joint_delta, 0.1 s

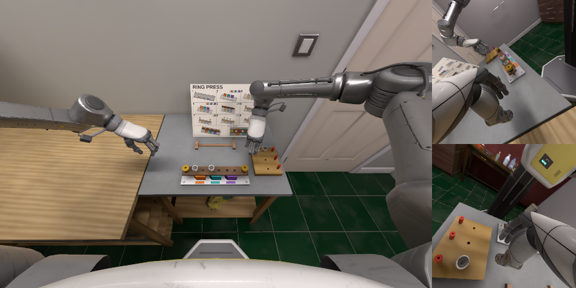R joints 83 50 -89 96 129 -82 -109, 541 -172 96, 0 0 -100, -95 31 0, 33, tips 15 26 134, 26 75 136, 7 76 135, -11 44 71. L joints 90 83 -123 106 -29 39 83, 498 293 123, 0 0 -100, -1 100 0, 35, tips 14 -25 134, 26 -77 135, 7 -76 135, -11 -43 71. Torso joints 714. Base. Head 0 50. Camera 133 1 609, 64 0 -77, 0 -100 0

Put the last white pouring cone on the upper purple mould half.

R494514493458486455430501t500500500i500500500m500499500r499499499 L505502499501498504504499t500500500i500500500m500500500r500500500 T496 B500500500
